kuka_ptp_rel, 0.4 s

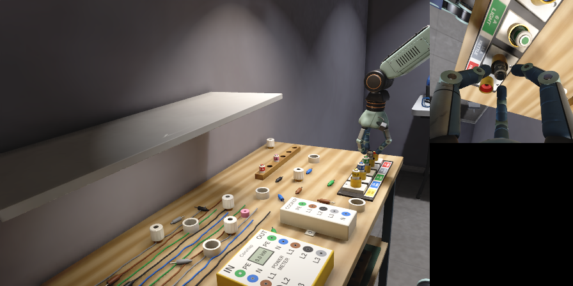R joints 13 -4 122 3 47 -13, 346 -78 85, 6 -2 -100, 100 -2 6, 37, tips 0 -26 146, 23 13 146, -22 14 146. Torso joints 164. Base. Camera 114 1143 514, 58 -76 -30, -81 -58 -9

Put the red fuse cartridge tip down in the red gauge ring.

PTP_REL {A1 -5.26, A2 5.28, A3 -11.74, A4 1.17, A5 7.05, A6 1.21}
GRIP(36.7)
SET_index({index_x -0.8, index_y -0.7, index_z 1.0})
